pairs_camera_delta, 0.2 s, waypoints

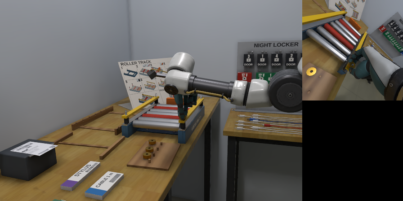R 113 54 968, 4 96 27, 25 -27 93, 16, tips 11 33 123, 25 61 124, 5 66 125, -10 43 56, -22 41 51. Base. Camera 380, -4 -97 -22

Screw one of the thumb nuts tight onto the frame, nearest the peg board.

position x=+4 y=-1 z=+0 rotation rx=+0.0 ry=+1.9 rz=+0.0 grip=-14 thumb thumb_x=+14 thumb_y=+32 thumb_z=-15 index index_x=-4 index_y=-14 index_z=-6 middle middle_x=+0 middle_y=-20 middle_z=-10 ring ring_x=+0 ring_y=-1 ring_z=+0 little little_x=+0 little_y=+0 little_z=+0 | base forward=+0 left=+0 turn_left=+0.0
